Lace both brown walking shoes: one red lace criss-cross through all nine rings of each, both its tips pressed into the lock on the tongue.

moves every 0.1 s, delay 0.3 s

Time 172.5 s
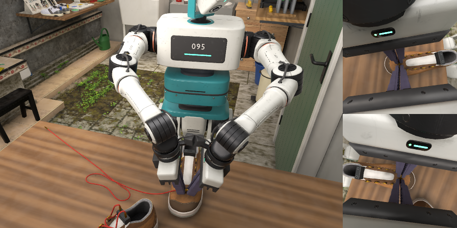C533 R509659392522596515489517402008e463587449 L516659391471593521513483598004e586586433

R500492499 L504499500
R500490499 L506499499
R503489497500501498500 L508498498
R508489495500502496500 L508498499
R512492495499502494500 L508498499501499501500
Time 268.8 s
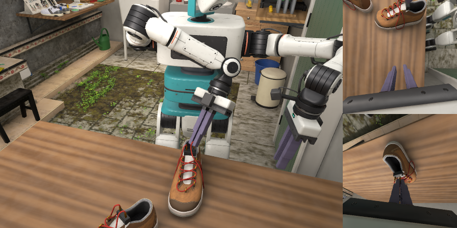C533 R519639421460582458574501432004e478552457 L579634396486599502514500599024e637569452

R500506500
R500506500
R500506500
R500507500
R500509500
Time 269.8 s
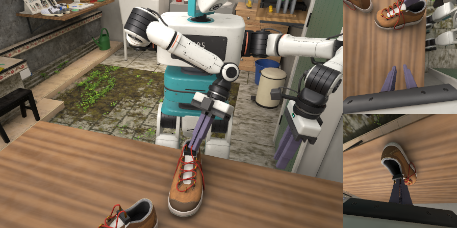C533 R519643421461581457573499432004e478554456 L579634396486599502514500599024e637569452

R500504500
R500502500
R500500500
R500498500
hold
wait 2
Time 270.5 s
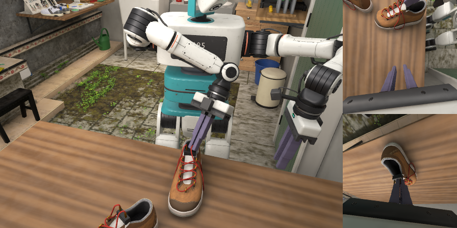C533 R519643421462582457573499432004e478554456 L579634396486599502514500599024e637569452

hold
hold
R500500501
R500501501500500500510
R500500500500500500506
R500500500
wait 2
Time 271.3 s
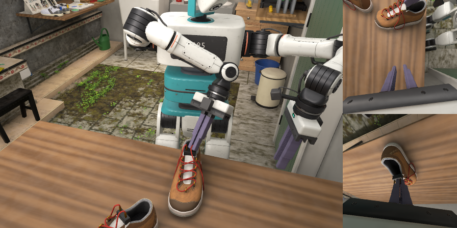C533 R519643421462582457573499432004e478554456 L579634396486599502514500599024e637569452

hold
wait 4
R501500501 L500500500500500500526
R503496503 L498498501
R504490505 L496496503
R505483506 L493492505
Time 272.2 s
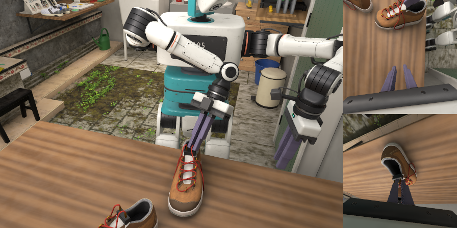C533 R519643421462582457573499432010e478554456 L579634396486599502514500599024e637569452

R506478506 L490489507
R504475505 L488487509
R500474503500501500540 L488486509
R487476504500505501500 L488486508
R474478506500510500500 L487487508
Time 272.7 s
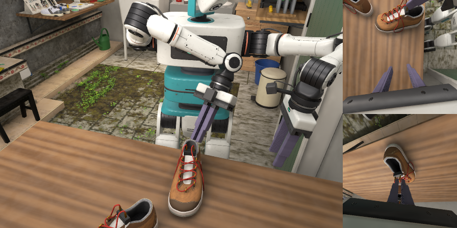C533 R521635423462582457574499432010e478550458 L575630399486599502514500599050e636568452

R468479508500512500500 L488488508
R467478508500513500500 L490490507
R468479508500513501500 L494493505
R469481507501512501500 L496496503
R473483506501510500500 L498498501
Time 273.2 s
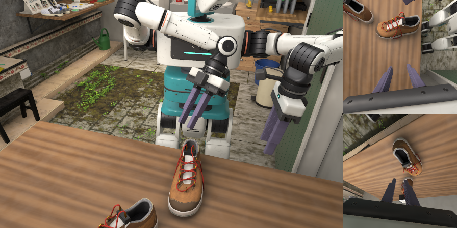C533 R510622427456582463563499423039e471544461 L569623403486599502514500599050e634564451

R479486505500508500500e486490509
R486491504500506501500e494490508
R492495502e499492507
R496497501e500495504
R499499500500501500500
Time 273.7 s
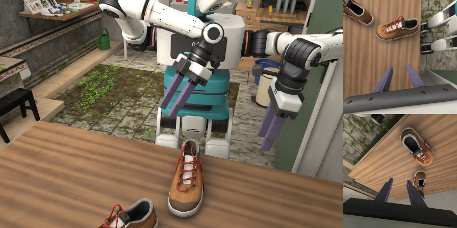C533 R496613430450582472548499412050e460538465 L567622404486599502514500599050e634563451

R500500500
hold
hold
hold
hold
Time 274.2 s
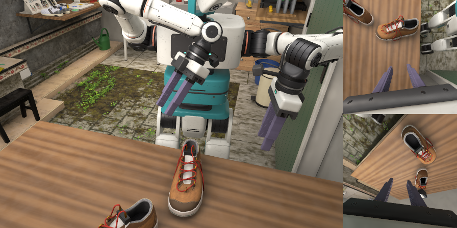C533 R495612430449582473545499411050e459536467 L567622404486599502514500599050e634563451

hold
hold
hold
hold
hold
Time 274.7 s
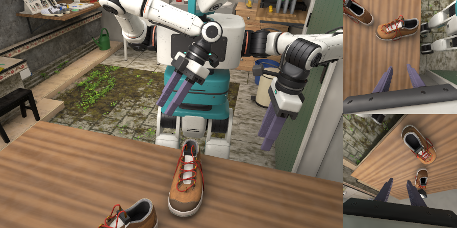C533 R495612430449582473545499411050e459536467 L567622404486599502514500599050e634563451

hold
hold
hold
hold
hold
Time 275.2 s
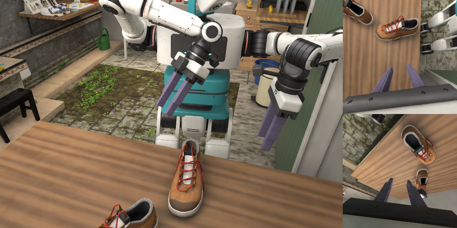C533 R495612430449582473545499411050e459536467 L567622404486599502514500599050e634563451

done
